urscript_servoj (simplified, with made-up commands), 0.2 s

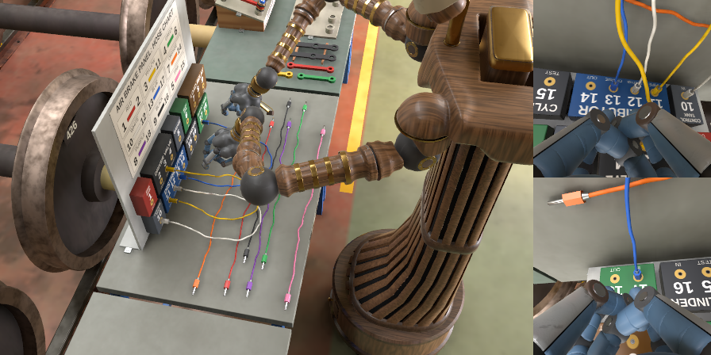R joints 43 93 -120 107 42 -58 53, 785 -245 129, 57 -11 -82, 70 59 41, 0, tips 0 28 134, -29 2 100, 0 27 178, -27 -1 179. L joints 28 86 -108 104 44 -77 56, 777 69 165, 57 12 -81, -71 56 -42, 0, tips 0 -28 135, -29 -2 100, 0 -27 178, -27 0 179. Torso joints 437. Base. Camera 221 1337 1705, 17 -62 -77, -98 -22 -4
right: servoj([0.7535, 1.6283, -2.0930, 1.8757, 0.7366, -1.0163, 0.9202])
right: rq_move(255)
right: set_thumb([0.000, 0.028, 0.134])
right: set_index([-0.029, 0.002, 0.100])
right: set_middle([0.000, 0.027, 0.178])
right: set_ring([-0.027, -0.001, 0.179])
left: servoj([0.4898, 1.4953, -1.8828, 1.8233, 0.7721, -1.3421, 0.9713])
left: rq_move(255)
left: set_thumb([0.000, -0.028, 0.135])
left: set_index([-0.029, -0.002, 0.100])
left: set_middle([0.000, -0.027, 0.178])
left: set_ring([-0.027, 0.000, 0.179])
set_torso([0.437])
set_base([0.000, 0.000, 0.0000])

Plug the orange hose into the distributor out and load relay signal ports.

right: servoj([0.7542, 1.6305, -2.0688, 1.9326, 0.7630, -1.1502, 1.0444])
right: set_thumb([0.000, 0.035, 0.121])
right: set_index([-0.025, 0.000, 0.114])
right: set_middle([0.000, 0.027, 0.179])
left: servoj([0.4856, 1.5244, -1.8462, 1.8876, 0.8378, -1.4984, 1.1132])
left: set_thumb([0.000, -0.034, 0.121])
left: set_index([-0.025, 0.000, 0.113])
set_torso([0.435])
